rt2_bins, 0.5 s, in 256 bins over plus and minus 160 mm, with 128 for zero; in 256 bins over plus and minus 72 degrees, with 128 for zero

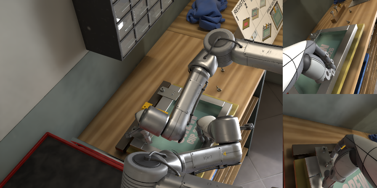R 664 -14 878, 0 0 -100, 68 -74 0, 23, tips 15 23 122, 17 79 124, 7 47 80, -11 43 72. L 435 -84 877, 1 -1 -100, -74 67 -1, 0, tips 18 -46 132, 25 -57 134, 6 -57 134, -11 -61 131. Base. Camera 222 631 1926, 38 -57 -73, -89 -45 -11

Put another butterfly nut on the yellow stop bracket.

0 111 90 164 128 127 120 202 128 128 128 128 127 128 128 128 128 128 128 128 128 128 128 128 128 128 255 128 128 128 128 128 128 128 128 128 128 128 128 128 128 128
